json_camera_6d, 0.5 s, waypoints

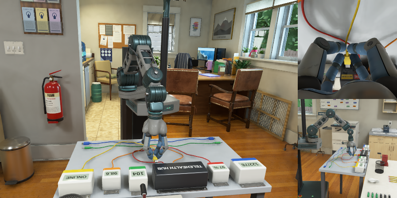R 23 237 885, -2 99 16, 79 11 -60, 18, tips 0 -16 156, 13 0 154, 0 21 158, -23 0 158. Base. Camera 509, 3 -97 -26
{"arm": {"position": [0.023, 0.237, 0.885], "rotation": [0.609, -0.111, 0.786, 0.793, 0.113, -0.599], "gripper": 0.018, "thumb": [0.000, -0.016, 0.156], "index": [0.013, 0.000, 0.154], "middle": [0.000, 0.021, 0.158], "ring": [-0.023, 0.000, 0.158]}, "base": [0.000, 0.000, 0.000]}

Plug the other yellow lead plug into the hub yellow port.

{"arm": {"position": [0.024, 0.253, 0.866], "rotation": [0.611, -0.166, 0.774, 0.791, 0.164, -0.589], "gripper": 0.000, "thumb": [0.000, -0.012, 0.154], "index": [0.005, 0.000, 0.150], "middle": [0.000, 0.005, 0.149], "ring": [-0.006, 0.000, 0.150]}, "base": [0.000, 0.000, 0.000]}
